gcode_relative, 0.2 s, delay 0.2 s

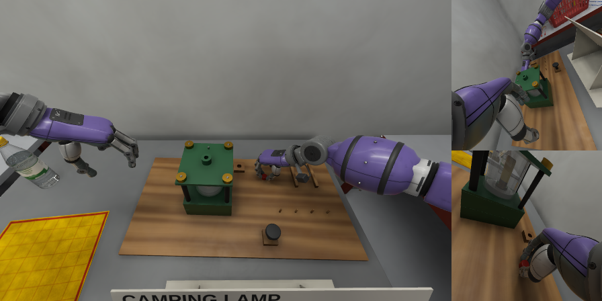R 541 -140 763, 2 4 -100, 58 82 4, 11, tips 16 33 124, 24 59 125, 6 60 125, -10 41 61. L 405 241 993, 0 0 -100, -42 91 0, 61, tips 15 -9 124, 24 -84 125, 7 -85 125, -10 -40 66. Base. Head 0 47. Camera 174 0 1288, 68 0 -73, 0 -100 0

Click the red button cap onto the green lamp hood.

T1 G91 G1 X-0.1 Y3.0 Z45.5 A0.0 B-0.1 C0.2 S0.5
T1 M100 (ring) 0.0 0.5 -1.6
T2 G91 G1 X0.0 Y0.0 Z0.0 A0.0 B0.0 C0.0 S60.6
